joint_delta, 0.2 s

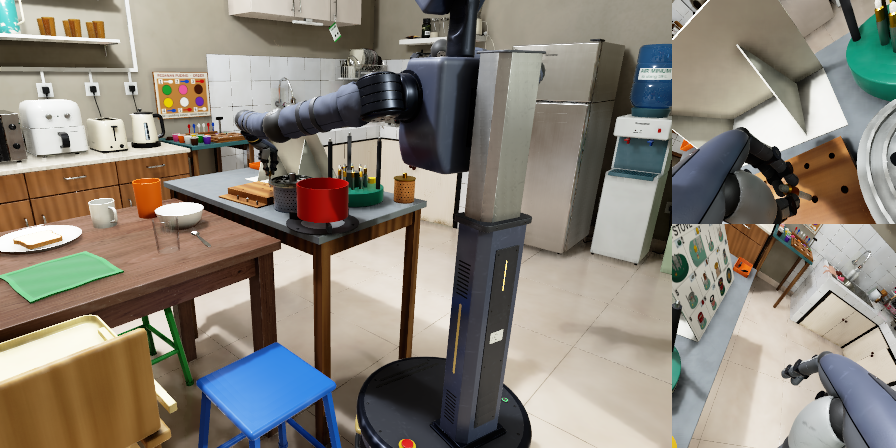R joints 109 61 -87 117 -104 82 -122, 516 -239 1133, 0 0 -100, 100 0 0, 95, tips 15 -8 124, 24 102 126, 7 101 125, -10 40 66, -22 39 60. L joints 71 29 -58 37 93 -69 -60, 710 276 904, 0 0 -100, -55 84 0, 4, tips 15 -35 124, 23 -55 125, 6 -52 124, -10 -40 62, -21 -40 56. Torso joints 697. Base. Camera -848 843 1248, 83 -45 -32, -48 -88 0

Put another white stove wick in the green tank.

R500500500500500500500499t500500500i500500500m500500500r500500499l500500500 L502502501505499497505496t500490497i499506498m500504499r500500497l500500498 B500500500
